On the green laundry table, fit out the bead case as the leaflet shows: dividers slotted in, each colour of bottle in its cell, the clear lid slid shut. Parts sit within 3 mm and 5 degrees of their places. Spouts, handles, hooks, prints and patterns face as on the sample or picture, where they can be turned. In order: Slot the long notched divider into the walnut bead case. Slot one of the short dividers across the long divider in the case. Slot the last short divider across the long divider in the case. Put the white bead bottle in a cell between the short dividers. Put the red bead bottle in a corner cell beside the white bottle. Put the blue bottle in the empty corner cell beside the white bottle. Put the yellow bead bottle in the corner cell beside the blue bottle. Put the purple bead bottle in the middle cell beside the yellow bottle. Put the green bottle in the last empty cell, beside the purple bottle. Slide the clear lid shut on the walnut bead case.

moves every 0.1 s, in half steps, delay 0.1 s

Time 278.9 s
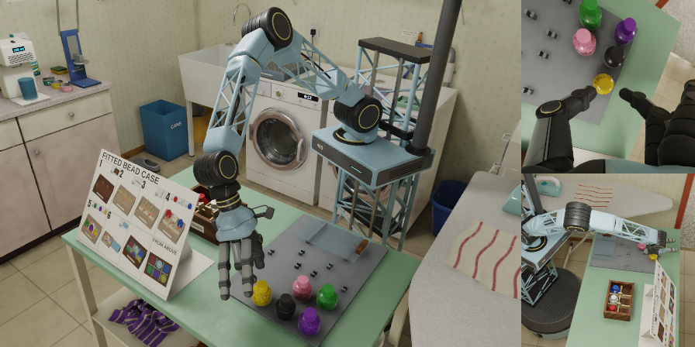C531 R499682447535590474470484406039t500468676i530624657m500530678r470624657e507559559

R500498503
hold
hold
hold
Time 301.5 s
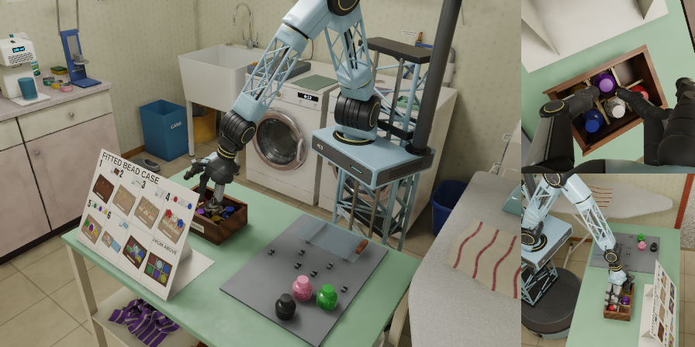C531 R459681527461592499459483590030t500472676i530619662m500526678r470619662e554528558

R500484500i500505496r500505496
Ri500503497
Rr500502499
hold
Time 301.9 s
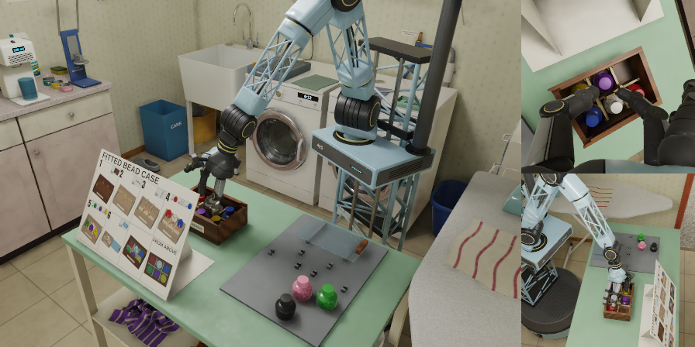C531 R459679527461592499459483590030t500472676i530623658m500526678r470625657e555527559

Ri500501499
hold
hold
Rr500502498
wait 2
R507500493t500497500m500503500
R520500483t500496500m500504500
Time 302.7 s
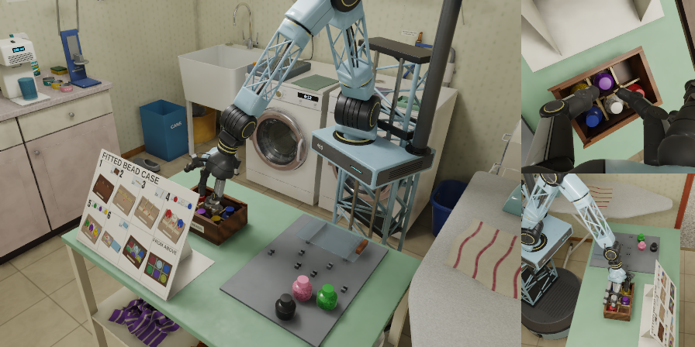C531 R459679527461592499459483590030t500472676i530624657m500526678r470623659e555527559

R538500467
R553500454500500503500
R565500443e547498473
R573500437
